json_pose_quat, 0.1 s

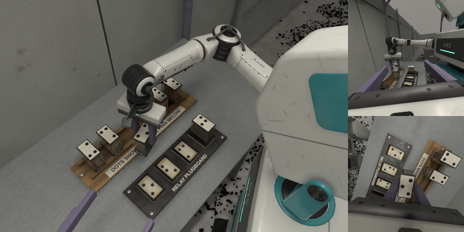R 459 -158 149, 0 0 -100, 100 -9 0, 44. L 384 114 322, -10 -99 -7, -99 9 5, 128. Base. Camera 236 230 878, 18 -55 -81, -94 -35 2
{"right": {"position": [0.459, -0.158, 0.149], "rotation": [0.000, -0.737, -0.676, -0.001], "gripper": 0.044}, "left": {"position": [0.384, 0.114, 0.322], "rotation": [0.516, 0.505, -0.529, 0.446], "gripper": 0.128}, "base": [0.000, 0.000, 0.000]}

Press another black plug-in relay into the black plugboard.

{"right": {"position": [0.445, -0.131, 0.149], "rotation": [0.000, -0.598, -0.802, -0.001], "gripper": 0.034}}
